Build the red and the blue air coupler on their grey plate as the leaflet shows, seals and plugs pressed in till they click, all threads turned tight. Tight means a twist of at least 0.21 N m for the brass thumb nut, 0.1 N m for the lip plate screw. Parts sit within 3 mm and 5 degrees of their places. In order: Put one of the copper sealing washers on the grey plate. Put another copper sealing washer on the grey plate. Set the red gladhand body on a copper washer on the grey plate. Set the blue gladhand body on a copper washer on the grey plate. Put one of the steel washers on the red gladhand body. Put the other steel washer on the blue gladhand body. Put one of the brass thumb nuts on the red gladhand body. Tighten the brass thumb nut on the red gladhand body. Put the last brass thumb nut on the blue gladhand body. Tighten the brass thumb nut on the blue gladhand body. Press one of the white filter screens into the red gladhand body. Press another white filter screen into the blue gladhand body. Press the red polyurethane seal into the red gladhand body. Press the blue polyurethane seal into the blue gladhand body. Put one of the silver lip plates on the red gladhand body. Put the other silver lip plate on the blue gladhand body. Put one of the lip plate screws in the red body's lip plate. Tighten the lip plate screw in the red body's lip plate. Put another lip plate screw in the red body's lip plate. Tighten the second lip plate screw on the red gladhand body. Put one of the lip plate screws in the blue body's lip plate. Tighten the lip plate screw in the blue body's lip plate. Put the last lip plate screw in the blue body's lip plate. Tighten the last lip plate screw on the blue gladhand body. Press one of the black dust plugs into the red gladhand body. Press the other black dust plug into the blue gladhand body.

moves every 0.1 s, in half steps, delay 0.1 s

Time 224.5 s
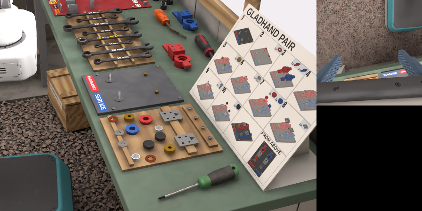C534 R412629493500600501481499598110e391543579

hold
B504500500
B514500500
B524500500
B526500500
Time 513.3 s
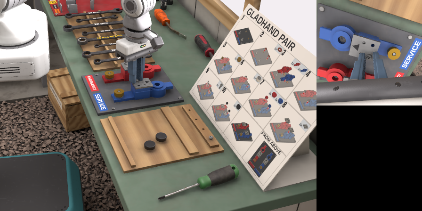C534 R494680541500600500418500443012e439554574

R500500500500620500500
R498500498500620500500
R498500498500620500500
R498500498502622500500
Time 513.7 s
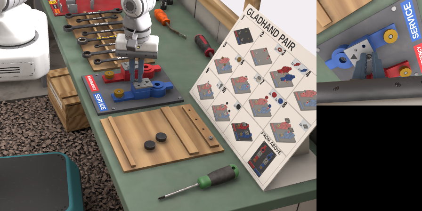C534 R495680541501600500404500526009e439554574

R498500498500622500500
R498500498500620502500
R498500498502620502500
R498500498502622500500
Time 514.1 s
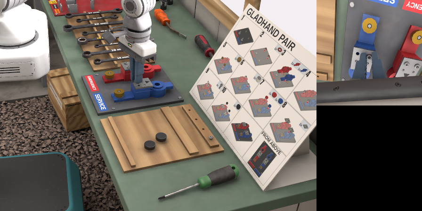C534 R495680541500600500449500586009e439554574

R498500500500622500500
R498500500500620502500
R498500500502620502500
R498500500502620500500
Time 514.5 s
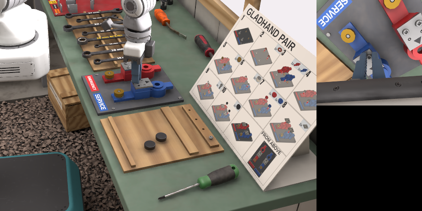C534 R495680541500600500543500590009e439554574

R498500500502622500500
R498500500502622500500
R498500500502622500500
R498500500502620500500
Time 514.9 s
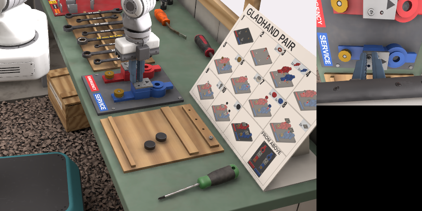C534 R495680541500600500597500524009e439554574

R498500500502620500500
R498500500502620500500
R498500500500622500500
R498500500500622500500
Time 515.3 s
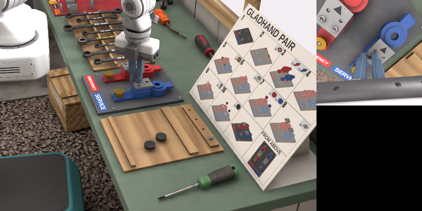C534 R494680541500600501587500451009e439554574

R498500500500620500500
R498500500502620500500
R498500500502620500500
R500500500500606500510
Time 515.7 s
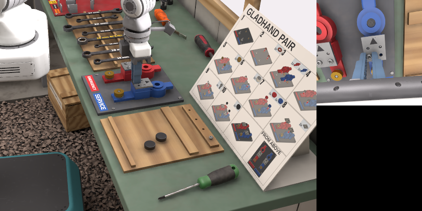C534 R494680541501600501507501400009e439554574

R500500500500524500505
R500498500500436500500
R500498500500390500500
R500500500498380500500
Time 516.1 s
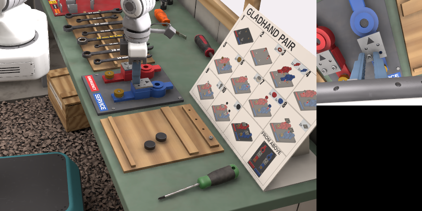C534 R494680541500600501518500402014e439554574

R500500500498378500500
R500500500500378500500
R500498500500378500500
R500500500500380500500
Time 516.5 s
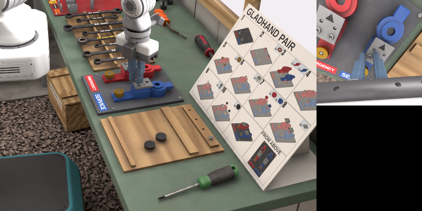C534 R494680541500600500587500451014e439554574

R500500500500380500500
R500500500500380500500
R500500498498378500500
R500500500498378500500
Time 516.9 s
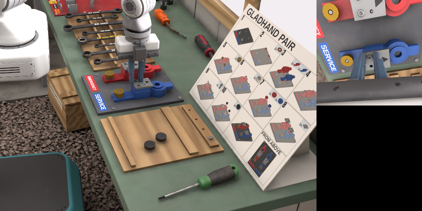C534 R494680541500600500589500546014e439554574

R500500500500380500500
R500500500500380500500
R500500500500378500500
R500498500498378500500
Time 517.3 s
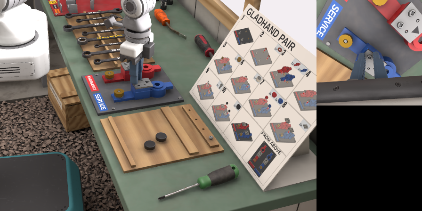C534 R494680541500600501522499598014e439554574

R500498500498380500500
R498500500500380500500
R500500500500380500500
R500500500500380500500
